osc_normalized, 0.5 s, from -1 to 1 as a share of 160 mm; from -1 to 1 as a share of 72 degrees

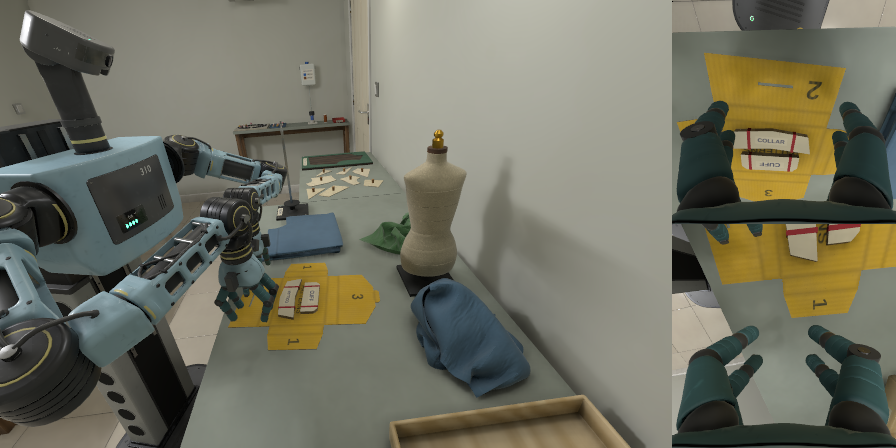R 389 -98 121, 1 1 -100, 100 6 1, 51, tips 19 -34 131, 19 33 131, -19 33 131, -19 -33 131. L 321 79 75, 0 1 -100, -23 97 1, 112, tips 19 66 131, 19 -66 131, -19 -66 131, -19 66 131. Base. Camera 676 -552 564, -18 87 -45, 98 17 -6

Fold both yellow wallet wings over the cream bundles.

[-0.035, -0.526, 0.046, 0.003, 0.002, -0.038, 0.08, 0.000, 0.000, 0.000, 0.000, 0.000, 0.000, 0.000, 0.000, 0.000, 0.000, 0.000, 0.000, -0.013, -0.034, -0.089, -0.005, 0.002, -0.028, -1.00, 0.000, 0.000, 0.000, 0.000, 0.000, 0.000, 0.000, 0.000, 0.000, 0.000, 0.000, 0.000, 0.000, 0.000, 0.000]
